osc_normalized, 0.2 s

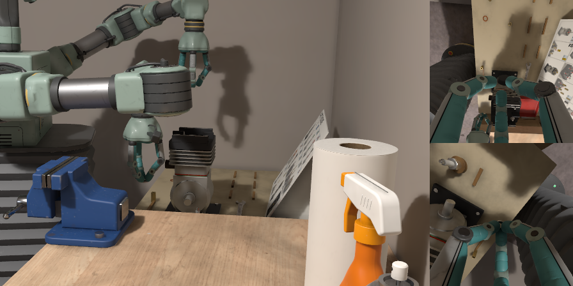R 347 -76 145, 1 0 -100, -98 20 -1, 3, tips 0 -11 147, 8 4 147, -8 4 147. L 507 234 350, 0 1 -100, 94 33 1, 17, tips 0 16 146, 14 -8 147, -14 -8 147. Base. Camera 314 -1334 494, 16 97 -21, 99 -16 3

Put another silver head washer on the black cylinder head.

[0.019, 0.011, 0.295, 0.001, -0.002, 0.486, 1.00, 0.000, 0.000, 0.000, 0.000, 0.000, 0.000, 0.000, 0.000, 0.000, 0.000, 0.000, 0.000, 0.000, 0.000, 0.000, 0.77, 0.000, 0.000, 0.000, 0.000, 0.000, 0.000, 0.000, 0.000, 0.000, 0.000, 0.000, 0.000]
